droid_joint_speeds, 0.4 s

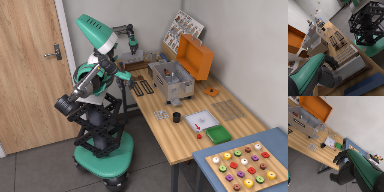R joints 99 106 -38 122 118 -95 7, 309 -366 399, 0 0 -100, 94 33 0, 34, tips 15 22 125, 24 71 125, 7 71 125, -10 40 66, -21 39 59. L joints 95 126 -90 88 129 -94 -103, 183 601 135, 1 1 -100, -43 90 0, 26, tips 15 -26 124, 23 -67 126, 6 -67 125, -10 -40 66, -22 -39 60. Torso joints 205. Base. Camera 596 -1640 1265, -12 81 -58, 99 12 -4

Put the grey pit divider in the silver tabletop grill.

[0.00, 0.00, 0.00, 0.00, 0.00, 0.00, 0.00, 0.65, 0.000, 0.000, 0.000, 0.000, 0.000, 0.000, 0.000, 0.000, 0.000, 0.000, 0.000, 0.000, 0.000, 0.000, 0.000, 0.00, 0.00, 0.00, 0.00, 0.00, 0.00, 0.00, 0.85, 0.000, -0.014, 0.000, 0.000, 0.015, 0.000, 0.000, 0.012, 0.000, 0.000, 0.000, 0.000, 0.000, 0.000, 0.000, 0.000, 0.000, 0.000, 0.000]
